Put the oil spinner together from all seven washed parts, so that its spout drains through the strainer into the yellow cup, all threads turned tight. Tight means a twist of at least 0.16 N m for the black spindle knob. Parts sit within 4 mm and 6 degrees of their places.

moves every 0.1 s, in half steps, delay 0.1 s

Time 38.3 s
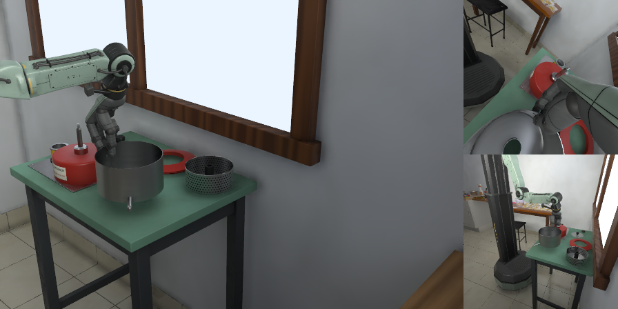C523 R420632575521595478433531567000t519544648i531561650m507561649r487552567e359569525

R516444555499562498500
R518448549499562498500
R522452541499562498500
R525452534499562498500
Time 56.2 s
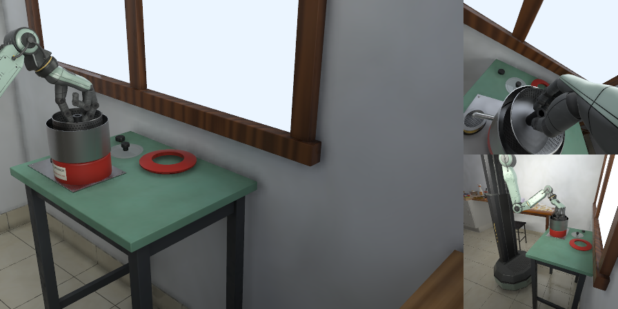C523 R392620602501600501587499548016t520536649i531570650m508572650r487551567e333605516

R500528500
R499522498
R500516500
R500512500
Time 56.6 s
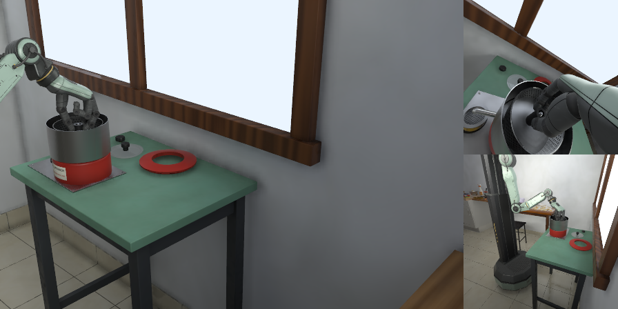C523 R392626602501600501587499549016t520536649i531569650m507572650r487551567e332605513

R500508500
R500506500
R500504500
hold
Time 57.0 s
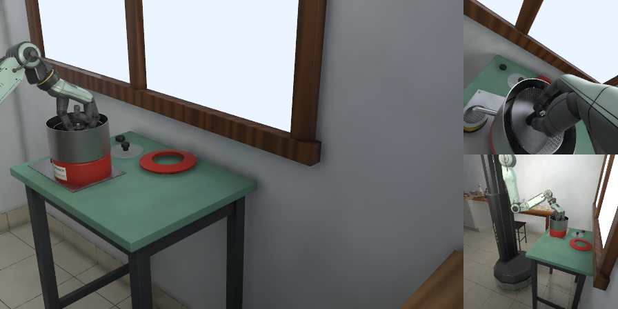C523 R392628602501600501587499548016t520536649i531569650m507572650r487551567e331606513

hold
Rt500510497i499495498m500496498
Rt500501500i500499500m500499500
R500500500t500499500i500501500m500501500
hold
R500500500t500499500i500501500m500501500
R500494500i500501500m500501500
R500476500t500496500i500506500m500505500r500500501
R500454503t500492500i499512500m500510500r500498506
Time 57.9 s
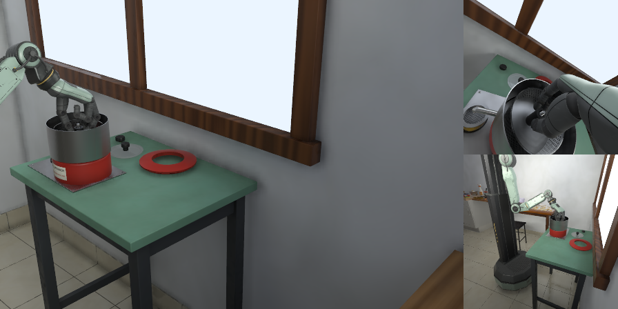C523 R392628602501600501587499549020t520534649i531571650m508574650r487551567e331606513

R505434521500506500500t500490500i500514500m500511500r500497508
R510428544500516500500t500490500i500513500m500512500r500497508
R520446577498526501500t500490500i500512500m501511500r500499506
R527470604498532501500t500493500r500500504
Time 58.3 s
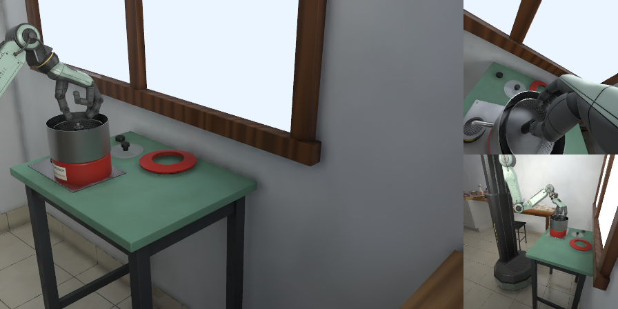C523 R393615607501600502590498543043t519524649i531586650m508586650r487548575e336604523

R529484610498534501500t500497500r500500503
R524490604500534500500r500500502
R522492593500532500500
R520492585500530500500
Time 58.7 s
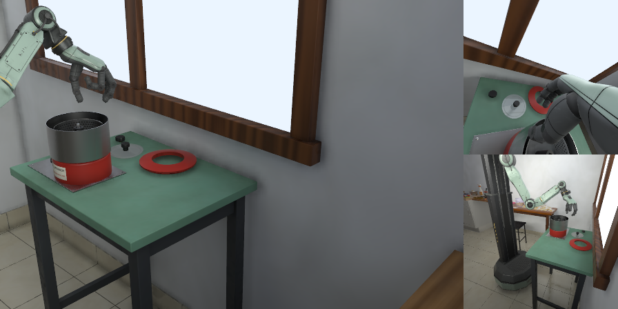C523 R398611630500600500598500520057t519518649i531593650m508594650r487548579e343594548

R521494582502530499500
R521494576502526499500
R519496570502522499500
R517496567502520499500
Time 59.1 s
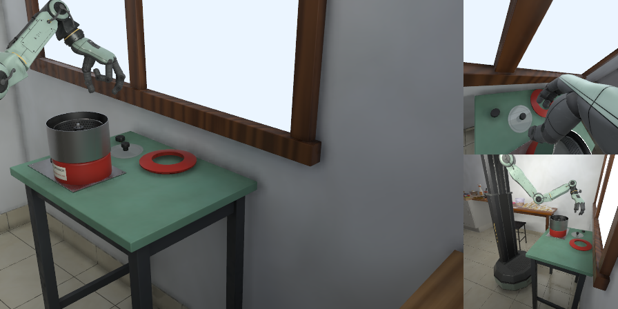C523 R402609648500600500600500497057t519518649i531594650m509594650r487548580e347581567

R515494561500518500500
R514494557500514500500
R514496552502510499500
R512498546502508499500
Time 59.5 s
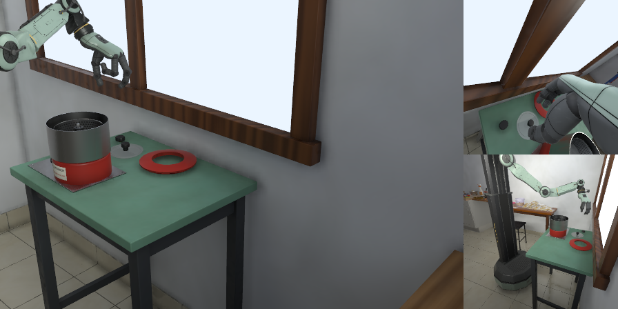C523 R405608662500600499599500483057t519518649i531594650m509594650r487548580e350566582

R509498536503506500500
R506498518503504500500
hold
hold
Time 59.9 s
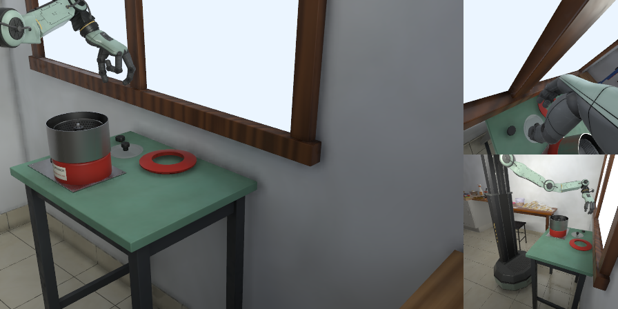C523 R407608670500600500598500478057t519518649i531594650m509594650r487548580e352554590

R499500498
hold
hold
hold
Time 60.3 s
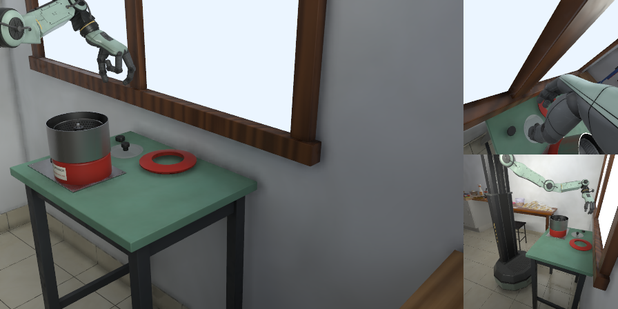C523 R407608670500600500598500478057t519518649i531594650m509594650r487548580e352554589

R499498498
hold
hold
hold
R500504500
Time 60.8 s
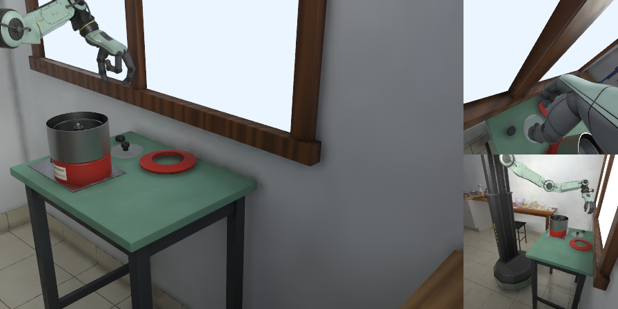C523 R406608669500600500598500478057t519518649i531594650m509594650r487548580e352554589

R500512500e500508503
R500524500e500522503
R500534500e500534500
R500542500e500538500
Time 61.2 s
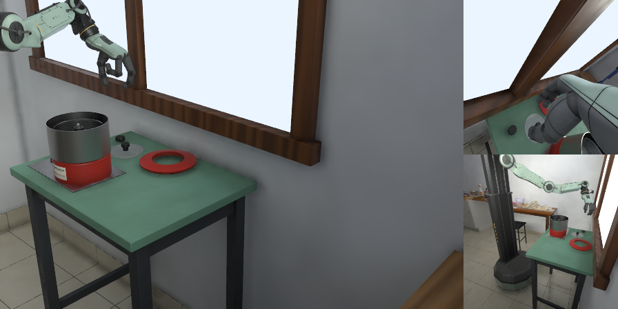C523 R406612669500600500598500478057t519518649i531594650m509594650r487548580e352557589

R500546500e500538500
R500542500e500536500
R500536500e501536502
R500536500e501536502
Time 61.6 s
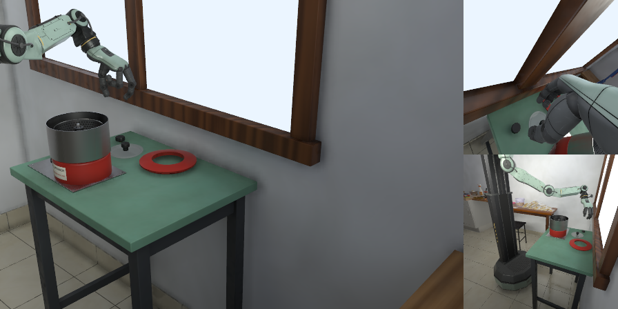C523 R406621670500600500598500478057t519518649i531594650m509594650r487548580e352565589

R500536500e500536500
R500534500e500536500
R500534500e500536500
R500534500e500536500
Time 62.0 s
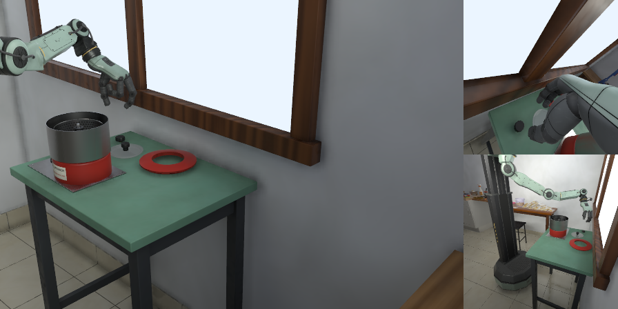C523 R406629670500600500598500478057t519518649i531594650m509594650r487548580e352573589

R500534500e500536500
R500534500e500536500
R500536500e500536500
R500534500e500536500
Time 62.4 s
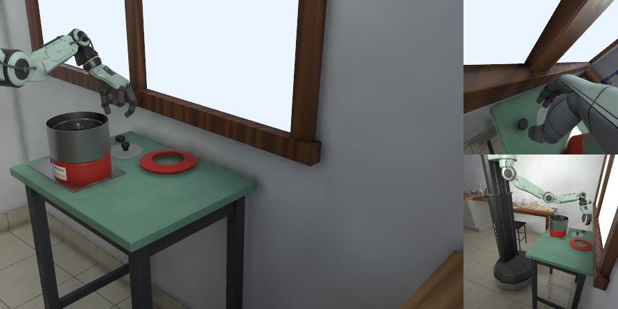C523 R406637670500600500598500478057t519518649i531594650m509594650r487548580e352581589

R500534500e500538500
R500538500e500540500
R500540500e500540500
R500540500e500540500
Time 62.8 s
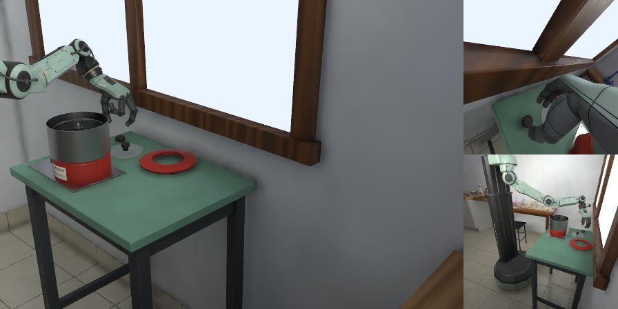C523 R406645670500600500598500478057t519518649i531594650m509594650r487548580e352589589

R500536500e500540500
R502528499e500540500
R502516499e500526500
Re500510500
